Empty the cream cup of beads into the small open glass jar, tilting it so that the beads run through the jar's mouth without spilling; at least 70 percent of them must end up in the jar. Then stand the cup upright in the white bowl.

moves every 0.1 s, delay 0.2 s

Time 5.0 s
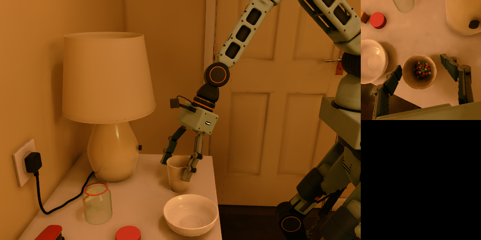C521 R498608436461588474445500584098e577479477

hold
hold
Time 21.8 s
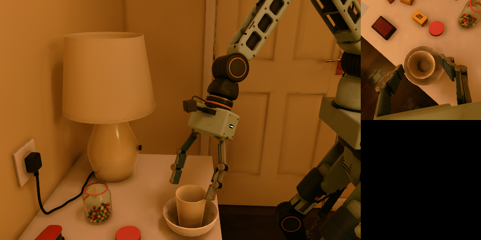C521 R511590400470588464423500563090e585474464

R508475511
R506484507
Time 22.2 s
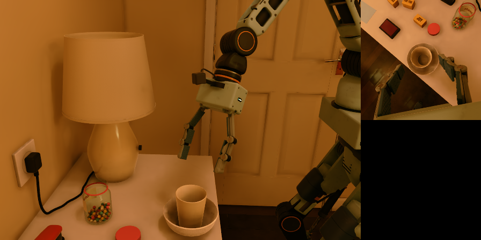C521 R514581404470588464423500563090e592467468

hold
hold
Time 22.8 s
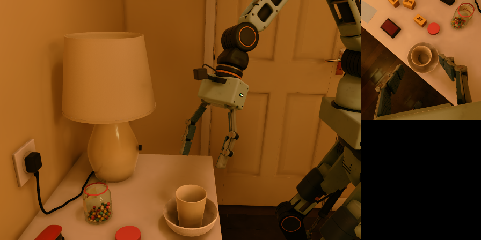C521 R514580404471588464423500563090e593466469

hold
hold
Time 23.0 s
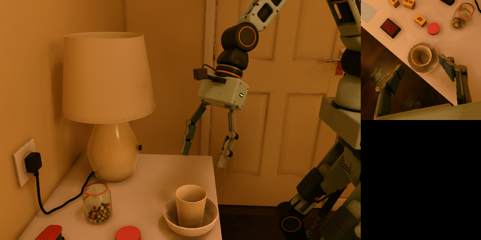C521 R514580404471588464423500563090e593466469

hold
hold
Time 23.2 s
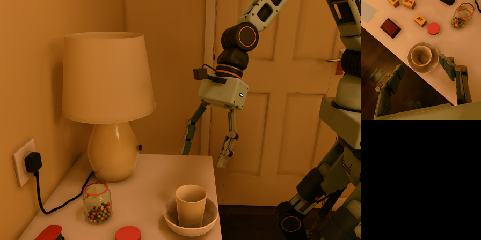C521 R514580404470588464423500563090e593466469

done
